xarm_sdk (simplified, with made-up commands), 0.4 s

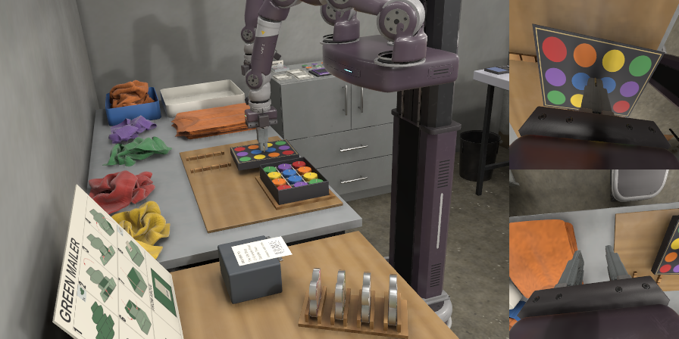R 313 -376 158, 0 1 -100, -11 99 1, 42. L 378 -88 67, 0 0 -100, -100 5 0, 2. Base. Camera 746 1337 634, -21 -89 -40, -96 26 -8
right.set_servo_cartesian([312.7, -376.3, 157.7, 179.6, 0.0, -174.0])
right.set_gripper_position(379)
left.set_servo_cartesian([378.3, -87.9, 67.0, -179.8, -0.3, -93.1])
left.set_gripper_position(19)
base.move(0.0, 0.0, 0.0)

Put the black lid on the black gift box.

right.set_servo_cartesian([312.5, -376.2, 157.8, 179.6, 0.0, -174.0])
left.set_servo_cartesian([374.8, -51.5, 121.4, -179.7, 0.2, -106.9])
left.set_gripper_position(0)
